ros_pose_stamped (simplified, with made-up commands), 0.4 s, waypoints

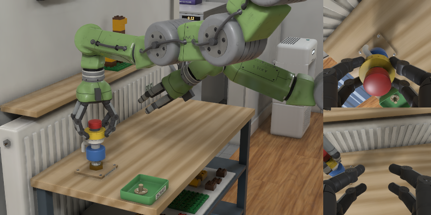R 509 -132 176, 79 -4 -62, -5 -100 0, 39, tips 18 -28 147, 18 28 147, -18 27 147, -18 -27 147. L 603 15 117, 1 0 -100, -63 -78 -1, 37, tips 20 26 145, 18 -28 145, -18 -28 145, -18 27 145. Base. Camera -230 1133 654, 46 -83 -32, -87 -49 0
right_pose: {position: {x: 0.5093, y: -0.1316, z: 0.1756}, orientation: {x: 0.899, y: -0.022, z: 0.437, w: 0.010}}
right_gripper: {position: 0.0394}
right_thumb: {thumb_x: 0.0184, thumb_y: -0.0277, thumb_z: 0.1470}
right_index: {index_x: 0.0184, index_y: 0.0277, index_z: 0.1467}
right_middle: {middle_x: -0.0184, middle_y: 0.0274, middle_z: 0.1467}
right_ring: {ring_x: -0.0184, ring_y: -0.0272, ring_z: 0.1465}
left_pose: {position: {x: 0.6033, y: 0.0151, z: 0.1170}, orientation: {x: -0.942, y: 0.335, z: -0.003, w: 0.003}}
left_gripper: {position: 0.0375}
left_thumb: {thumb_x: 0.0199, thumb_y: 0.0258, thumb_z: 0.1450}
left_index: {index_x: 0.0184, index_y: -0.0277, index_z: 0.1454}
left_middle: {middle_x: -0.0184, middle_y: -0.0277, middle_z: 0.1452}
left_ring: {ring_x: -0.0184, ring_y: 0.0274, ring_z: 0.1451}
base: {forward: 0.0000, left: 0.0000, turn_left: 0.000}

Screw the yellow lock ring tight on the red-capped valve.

right_pose: {position: {x: 0.5089, y: -0.1313, z: 0.1758}, orientation: {x: 0.899, y: -0.022, z: 0.437, w: 0.010}}
right_gripper: {position: 0.0391}
right_thumb: {thumb_x: 0.0184, thumb_y: -0.0275, thumb_z: 0.1470}
right_index: {index_x: 0.0184, index_y: 0.0271, index_z: 0.1467}
right_middle: {middle_x: -0.0184, middle_y: 0.0271, middle_z: 0.1468}
right_ring: {ring_x: -0.0184, ring_y: -0.0276, ring_z: 0.1465}
left_pose: {position: {x: 0.6029, y: 0.0146, z: 0.1182}, orientation: {x: -0.944, y: 0.330, z: -0.005, w: 0.004}}
left_gripper: {position: 0.0420}
left_thumb: {thumb_x: 0.0202, thumb_y: 0.0287, thumb_z: 0.1453}
left_index: {index_x: 0.0184, index_y: -0.0293, index_z: 0.1458}
left_middle: {middle_x: -0.0184, middle_y: -0.0293, middle_z: 0.1456}
left_ring: {ring_x: -0.0184, ring_y: 0.0302, ring_z: 0.1458}
